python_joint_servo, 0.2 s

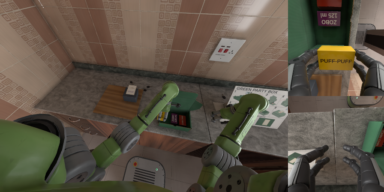R joints 32 -16 84 44 54 -134 -71, 473 -421 1023, 14 0 -99, 0 100 0, 35, tips 18 -26 147, 18 25 147, -18 26 146, -18 -25 146. L joints -34 -9 81 37 56 -143 89, 452 -49 1015, 0 1 -100, -100 1 1, 83, tips 19 50 147, 18 -49 147, -18 -49 147, -18 50 147. Torso joints 793. Base. Head 12 52. Camera 107 13 1633, 60 12 -79, 20 -98 0
right.servo_j([0.556, -0.274, 1.472, 0.768, 0.939, -2.338, -1.236])
right.gripper.move(0.035)
right.move_thumb(0.018, -0.026, 0.147)
right.move_index(0.018, 0.025, 0.147)
right.move_middle(-0.018, 0.026, 0.146)
right.move_ring(-0.018, -0.025, 0.146)
left.servo_j([-0.588, -0.151, 1.418, 0.651, 0.972, -2.489, 1.551])
left.gripper.move(0.083)
left.move_thumb(0.019, 0.050, 0.147)
left.move_index(0.018, -0.049, 0.147)
left.move_middle(-0.018, -0.049, 0.147)
left.move_ring(-0.018, 0.050, 0.147)
torso.move(0.793)
base.move(0.000, 0.000, 0.000)
head.move(0.201, 0.909)

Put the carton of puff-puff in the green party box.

right.servo_j([0.556, -0.276, 1.474, 0.768, 0.941, -2.340, -1.234])
right.move_thumb(0.018, -0.025, 0.147)
right.move_index(0.018, 0.026, 0.146)
right.move_middle(-0.018, 0.026, 0.147)
left.servo_j([-0.627, 0.005, 1.274, 0.596, 0.910, -2.396, 1.523])
left.gripper.move(0.068)
left.move_thumb(0.019, 0.036, 0.146)
left.move_index(0.018, -0.025, 0.145)
left.move_middle(-0.018, -0.025, 0.145)
left.move_ring(-0.018, 0.024, 0.145)
